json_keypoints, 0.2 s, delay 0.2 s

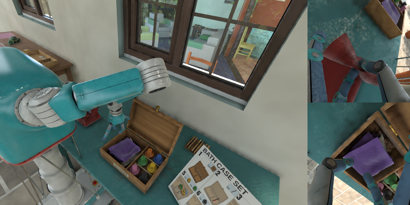R 290 -256 171, 0 0 -100, 3 -100 0, 27, tips 0 -20 123, 96 0 108, 0 20 123, -92 0 112. L 325 65 85, 0 -80 -60, 0 -60 80, 4, tips 0 9 124, 76 0 122, 0 -8 121, -76 0 122. Base. Camera -80 -699 811, 67 42 -61, 59 -80 10
{"right": {"points": [289.8, -256.0, 290.9, 289.1, -232.9, 170.8, 290.5, -279.7, 170.9], "thumb": [0.0, -19.9, 122.9], "index": [96.0, 0.0, 108.4], "middle": [0.0, 20.3, 123.1], "ring": [-92.1, 0.0, 112.1]}, "left": {"points": [324.4, 160.9, 156.6, 324.6, 57.7, 94.3, 324.6, 72.1, 75.1], "thumb": [0.0, 9.3, 124.1], "index": [75.5, 0.0, 121.8], "middle": [0.0, -8.0, 120.7], "ring": [-75.7, 0.0, 122.1]}, "base": [0.0, 0.0, 0.000]}

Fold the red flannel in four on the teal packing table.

{"right": {"points": [289.8, -256.1, 290.9, 289.2, -233.0, 170.8, 290.5, -279.6, 170.9], "thumb": [0.0, -20.6, 123.0], "index": [95.9, 0.0, 108.5], "middle": [0.0, 20.2, 123.1], "ring": [-96.1, 0.0, 108.2]}, "left": {"points": [324.2, 181.1, 144.0, 324.4, 75.0, 87.1, 324.3, 85.9, 70.3], "thumb": [0.0, -14.7, 107.0], "index": [75.4, 0.0, 121.9], "middle": [0.0, 18.6, 100.6], "ring": [-76.2, 0.0, 121.7]}}
